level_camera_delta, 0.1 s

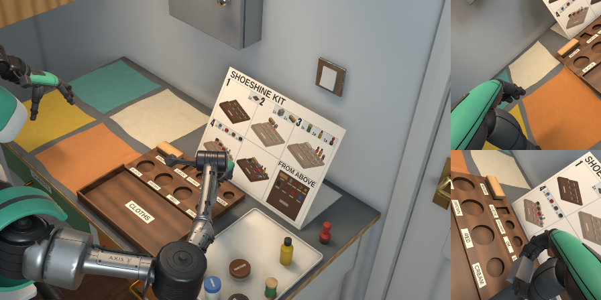R -29 1071 1101, 0 100 0, 12 0 99, 34, tips 15 21 124, 24 71 125, 6 71 125, -10 42 56, -22 42 51. L -481 959 1311, 0 100 0, -74 0 -67, 96, tips 15 12 123, 21 -106 124, 4 -106 125, -13 -107 122, -28 -104 102. Base. Camera 1172, 0 65 76, 100 -1 0

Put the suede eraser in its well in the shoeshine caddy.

R483500539500517500485t502516497i499491498m500492498r500500500l500500500 L500500500500500500500 B500500500
